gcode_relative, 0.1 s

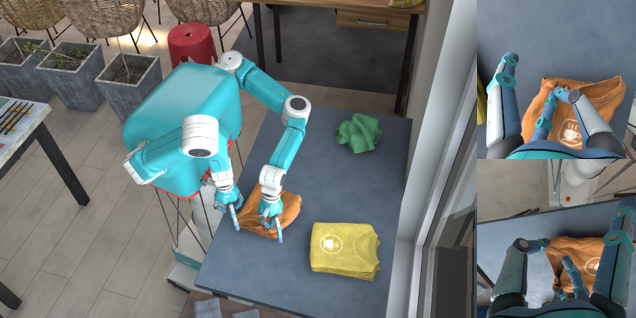R 240 -145 89, 0 0 -100, 70 71 0, 30, tips 0 -22 123, 96 0 109, 0 21 124, -97 0 108. L 388 -137 63, -1 -23 -97, -58 -79 19, 0, tips 0 4 124, 75 0 122, 0 -4 127, -75 0 122. Base. Camera 841 -870 1369, -40 54 -74, 87 48 -12

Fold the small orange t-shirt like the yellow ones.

T1 G91 G1 X0.0 Y0.0 Z0.0 A0.0 B0.0 C0.0 S29.6
T2 G91 G1 X0.6 Y-0.7 Z-0.4 A-0.3 B0.2 C0.0 S0.0
